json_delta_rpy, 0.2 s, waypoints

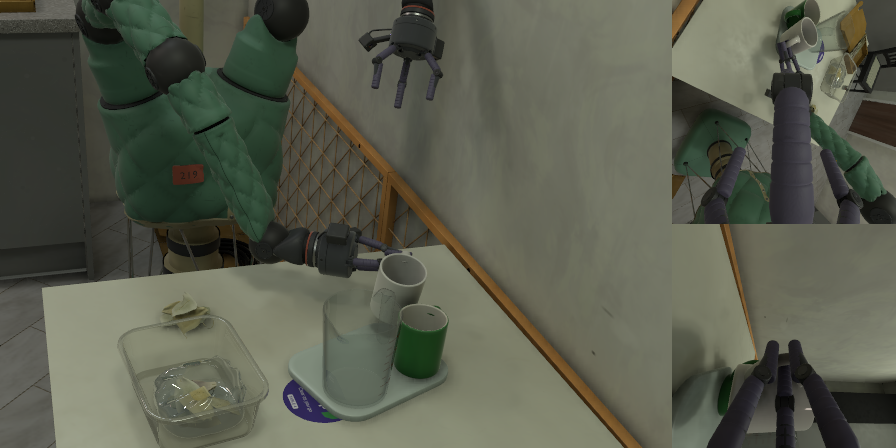R 624 249 110, 54 84 4, -54 31 78, 13. L 419 301 333, 51 -33 -79, 75 -28 60, 102. Camera 1793 -345 867, -82 32 -47, 33 94 8

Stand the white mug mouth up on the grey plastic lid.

{"right": {"position": {"x": 10.4, "y": -6.8, "z": -27.1}, "rotation": {"roll": -3.7, "pitch": -7.3, "yaw": -0.9}, "grip": 0.00}, "left": {"position": {"x": -0.1, "y": -0.1, "z": 0.0}}}
